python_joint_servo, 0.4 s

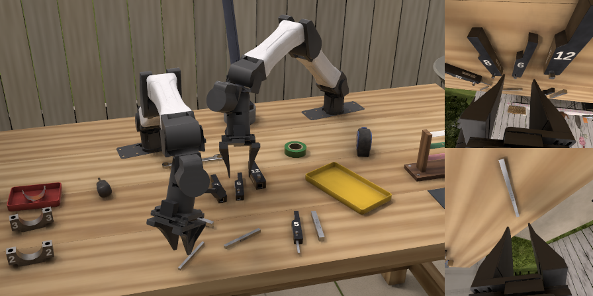R joints -6 56 37 69 106 42, 585 -377 50, 25 -30 -92, 77 64 0, 32. L joints 61 47 58 48 111 35, 361 -154 48, 53 -19 -83, 34 94 0, 47. Camera 1518 -643 840, -81 31 -50, 37 93 -2
right.servo_j([-0.112, 0.984, 0.653, 1.203, 1.846, 0.724])
right.gripper.move(0.032)
left.servo_j([1.057, 0.820, 1.010, 0.839, 1.945, 0.614])
left.gripper.move(0.047)

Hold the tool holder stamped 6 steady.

right.servo_j([-0.112, 0.984, 0.747, 1.111, 1.849, 0.733])
left.servo_j([1.057, 0.820, 1.087, 0.759, 1.940, 0.614])
